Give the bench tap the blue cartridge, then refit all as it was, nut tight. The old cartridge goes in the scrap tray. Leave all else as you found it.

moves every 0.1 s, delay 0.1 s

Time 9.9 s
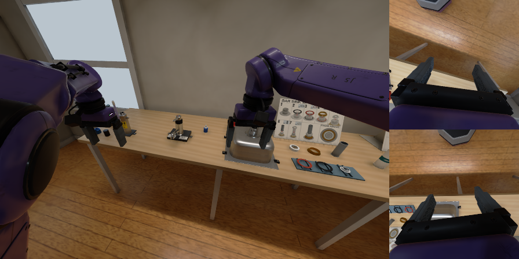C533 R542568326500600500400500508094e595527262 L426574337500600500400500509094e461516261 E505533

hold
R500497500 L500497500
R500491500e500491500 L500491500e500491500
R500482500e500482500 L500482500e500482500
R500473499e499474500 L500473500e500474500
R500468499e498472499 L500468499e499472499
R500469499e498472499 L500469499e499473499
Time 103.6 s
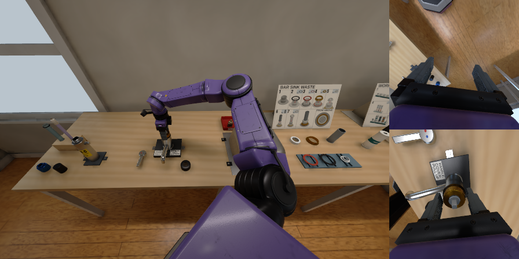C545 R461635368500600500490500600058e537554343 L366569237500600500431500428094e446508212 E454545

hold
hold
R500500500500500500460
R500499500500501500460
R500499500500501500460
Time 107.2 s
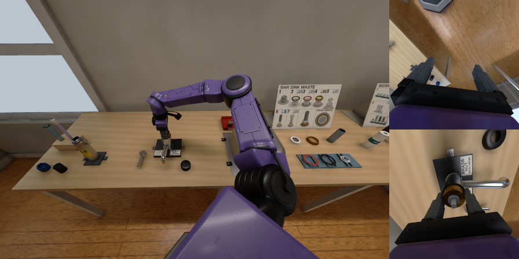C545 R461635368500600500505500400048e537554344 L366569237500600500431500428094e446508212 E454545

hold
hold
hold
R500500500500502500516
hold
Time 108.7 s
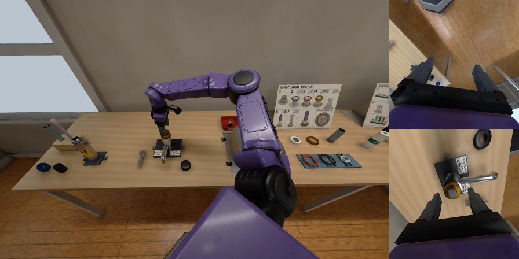C545 R465622365500600500501500400067e544549342 L366569237500600500431500428094e446508212 E454545

R539496456500477500500
R544500451500476499500
R544504449500475499500
R542515452499475499500
R537529457499475499500
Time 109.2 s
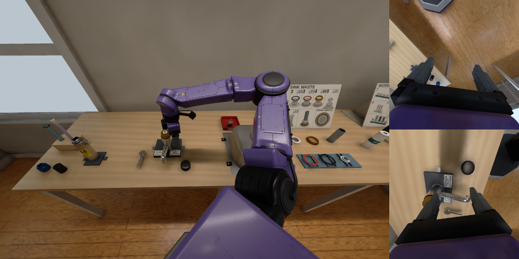C545 R482622346500600501536501407072e564552339 L366569237500600500431500428094e446508212 E454545

R528545468499476499500
R518556479500476499500
R509561490500477500500
R504560496499479500500
R501548499499485500500
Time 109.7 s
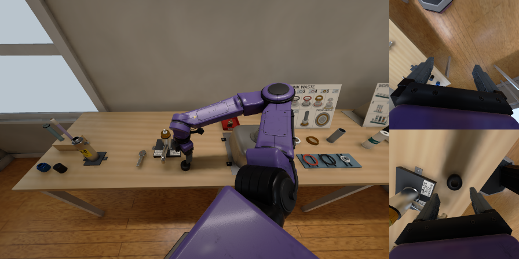C545 R490644337500600500565500424072e568560340 L366569237500600500431500428094e446508212 E454545

R500534500500491500500
R500517500
R500507500
hold
hold
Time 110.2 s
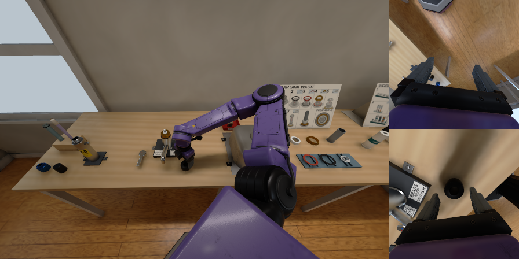C545 R490653337500600500571500430072e565561341 L366569237500600500431500428094e446508212 E454545

hold
R500505500
R500511500
R500522500
R500528500
R500528500
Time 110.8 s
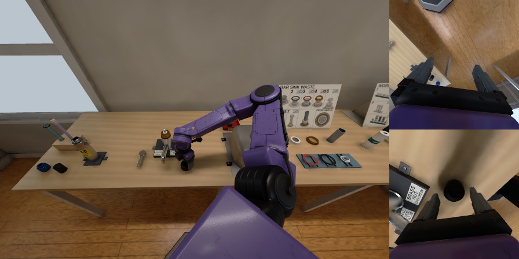C545 R490658337500600500571500430072e563562342 L366569237500600500431500428094e446508212 E454545

R500522500
R500512500
R500505500
hold
R500500500500500500460
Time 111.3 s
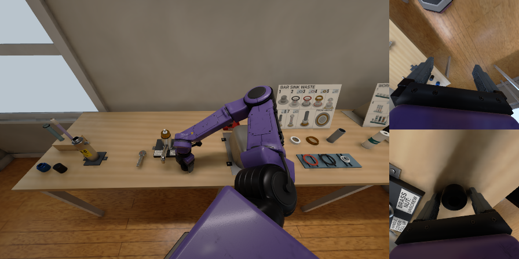C545 R490665337500600500571500430072e560564343 L366569237500600500431500428094e446508212 E454545

R500500500500500500460
R500500500500500500460
R500500500500500500490
R500500500500500500490
R500500500500500500490
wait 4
R500492500
R500482500
R500465500500498500500
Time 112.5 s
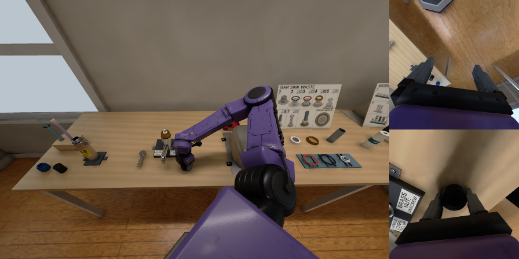C545 R490664337500600500571500430055e561563343 L366569237500600500431500428094e446508212 E454545

R500450499500496500500
R500439499500490500500
R499433500500485499500
R498432502500480499500
R494432506500478499500
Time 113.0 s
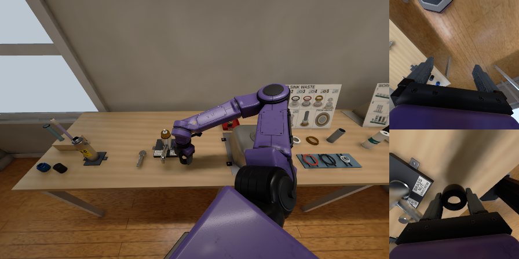C545 R489641337499600501579501439055e569558339 L366569237500600500431500428094e446508212 E454545

R485439517499477499500
R475449528499477499500
R465467540500477499500
R458482547500477500500
R454493551500478501500
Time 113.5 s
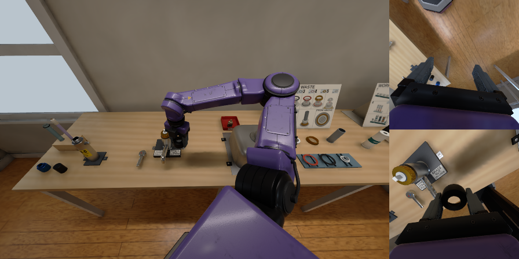C545 R482620345501600500594499465055e564549338 L366569237500600500431500428094e446508212 E454545

R454498552500478501500
R459503547501478501500
R466508539501479501500
R477514526501484501500
R488517514501491501500
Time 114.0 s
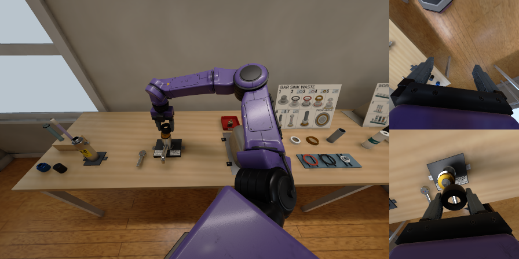C545 R465619365501600499600499497055e542546340 L366569237500600500431500428094e446508212 E454545

R496514506501496501500
hold
hold
hold
hold
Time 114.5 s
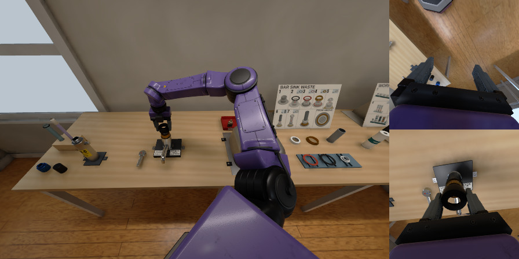C545 R461624368500600500600500505055e538548341 L366569237500600500431500428094e446508212 E454545

R500509500
R500516500
R501521500
R500518500
R500512500
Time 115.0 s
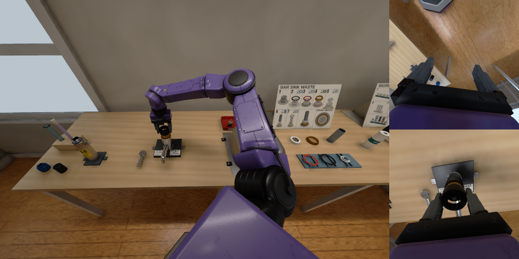C545 R461629368500600500600500505055e538550342 L366569237500600500431500428094e446508212 E454545

hold
hold
hold
R500508500
R500515500
R501521500
